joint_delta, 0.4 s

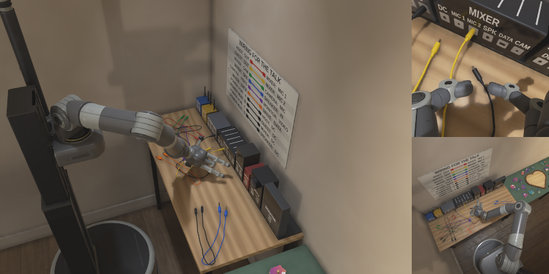R joints 51 77 40 115 7 -37 28, 655 -29 46, 69 19 -70, 38 -92 12, 22, tips 0 -24 158, 30 123 159, 0 21 160, -30 125 157. Torso joints 926. Base. Camera 155 -1349 1382, 26 72 -64, 94 -35 -1

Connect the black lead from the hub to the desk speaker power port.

R446546497444560449521499t500500500i500502498m500500500r500500500 B500500500
